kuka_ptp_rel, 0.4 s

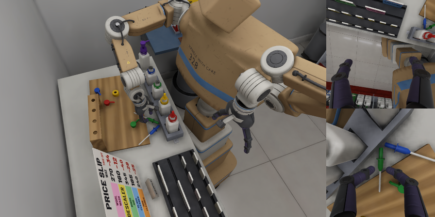R joints 95 7 -116 95 -63 15 149, 312 -104 906, -22 4 -97, 86 47 -18, 24, tips 0 -21 146, 0 20 146. L joints 161 45 -110 138 -74 56 -87, 220 270 1206, 0 0 -100, 0 -100 0, 126, tips 0 75 146, 0 -74 147. Torso joints 564. Base. Camera 608 443 1876, -32 -46 -83, -82 57 0

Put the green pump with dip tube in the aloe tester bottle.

R: PTP_REL {A1 -4.64, A2 -0.88, A3 -1.83, A4 -1.61, A5 2.20, A6 -4.48, A7 -1.24}
R: GRIP(15.3)
R: SET_thumb({thumb_x 0.0, thumb_y 4.0, thumb_z 0.0})
R: SET_index({index_x 0.0, index_y -5.3, index_z -0.1})
